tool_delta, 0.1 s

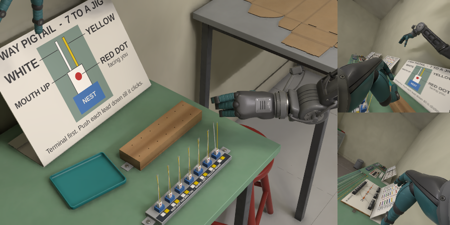R -309 536 898, -27 91 -31, -61 -41 -68, 96, tips 15 -12 123, 21 106 124, 4 106 125, -13 107 122. L 108 794 987, -76 42 50, 65 46 60, 6, tips 17 -32 106, 18 -62 108, 6 -44 74, -10 -40 66. Base. Camera 941, -1 64 77, 100 1 0

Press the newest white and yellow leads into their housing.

R500500500t500500500 L500506528483484522499t500501500i500500500m500500500r500500500
